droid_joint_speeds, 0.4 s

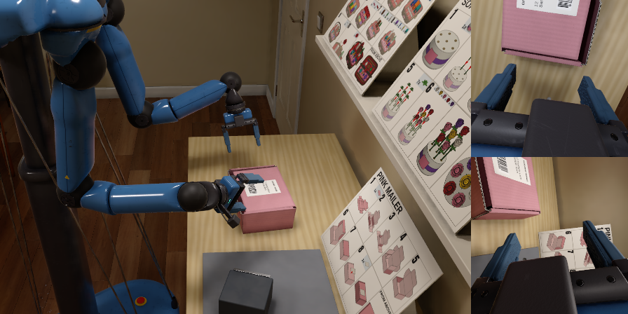R joints 17 -17 119 56 -64 -138, 478 -160 216, 72 56 -41, 47 4 88, 94. L joints 6 6 107 19 -103 -87, 501 186 164, 18 -30 -94, -98 -7 -17, 94. Torso joints 793. Base. Camera 321 -1268 1049, 9 84 -54, 100 -10 1

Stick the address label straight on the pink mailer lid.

[0.01, 0.01, -0.01, 0.00, 0.00, 0.00, 0.00, 0.39, -0.02, 0.07, 0.17, -0.02, -0.36, 0.00, 0.000, 0.000, 0.000, 0.000]
